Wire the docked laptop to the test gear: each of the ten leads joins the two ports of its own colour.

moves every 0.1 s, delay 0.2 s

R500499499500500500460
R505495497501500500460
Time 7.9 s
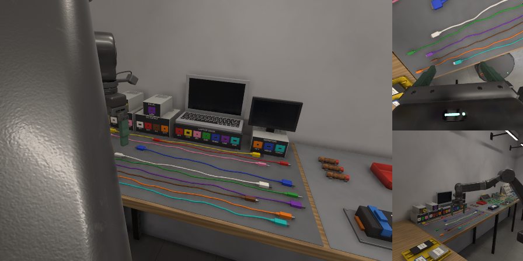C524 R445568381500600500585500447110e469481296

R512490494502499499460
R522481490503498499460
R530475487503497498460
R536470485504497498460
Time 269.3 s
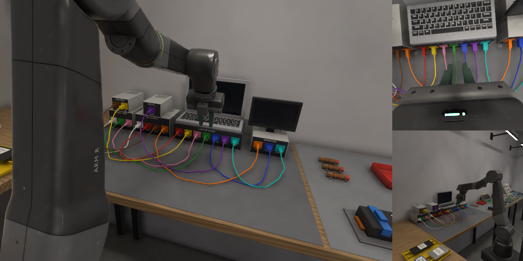C524 R509566419512590542596500473024e464483315

R450485514
R451489517
R451493520
R450496521
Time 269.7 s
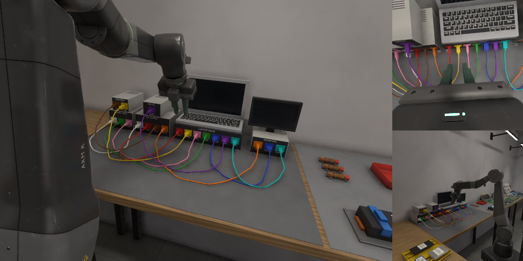C524 R487559425512590542596500473024e458482314

R450497521
R451496521
R451496521
R451497521
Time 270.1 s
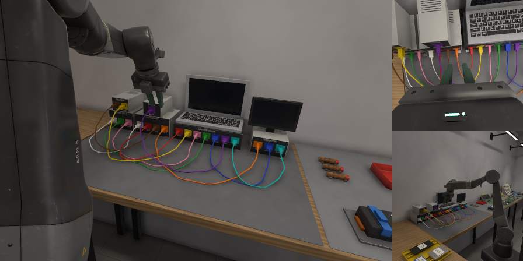C524 R467557433512590542596500473024e454484318

R452499522
R453502523
R454507523
R462512523
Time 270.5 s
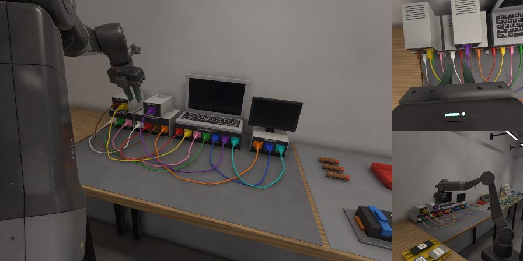C524 R443556443512590542596500473024e444489329

R476517522
R490519519500500501500
R499518516
R504515511
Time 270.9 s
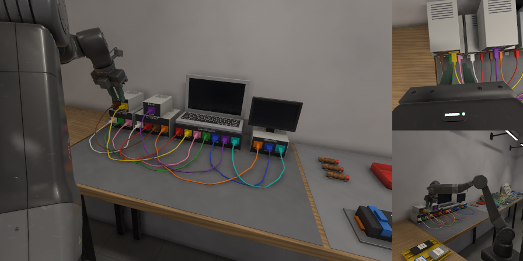C524 R428563453512590542596500473024e437496340

R504513507
R502509503
hold
R501499499
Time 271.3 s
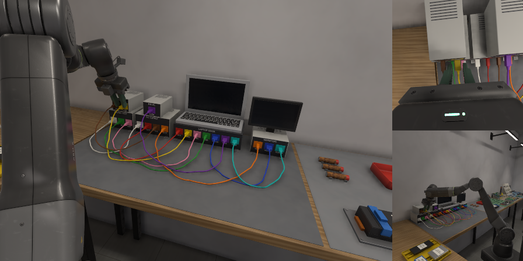C524 R429570458511590542596500473024e437499344

R501499499500500500476
hold
hold
hold
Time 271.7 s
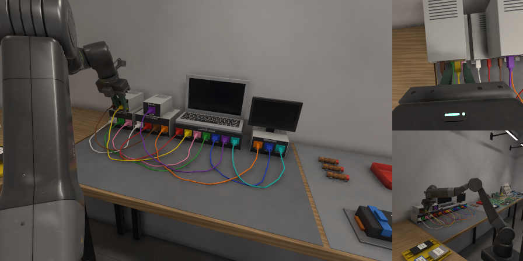C524 R429570458511590542596500473024e437499345

hold
hold
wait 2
R501499502
R503499506
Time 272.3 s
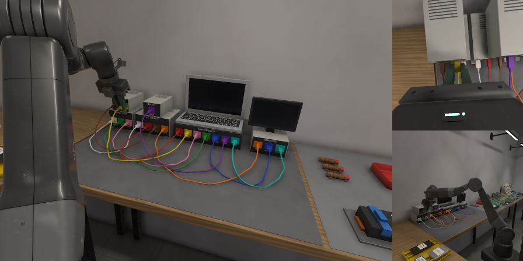C524 R429570458511590542596500473014e437499345

R504499510
R504499513
R504499512
hold
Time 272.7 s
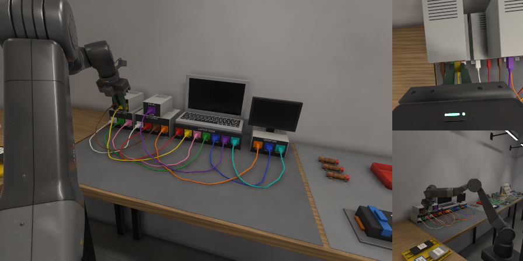C524 R429570459511591539596499473014e437500347

hold
R502499508
R501499504
R500499501
R500499498
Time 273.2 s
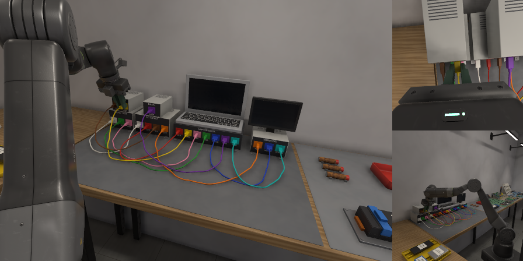C524 R429570459511591540596500473014e437500346

hold
hold
hold
hold
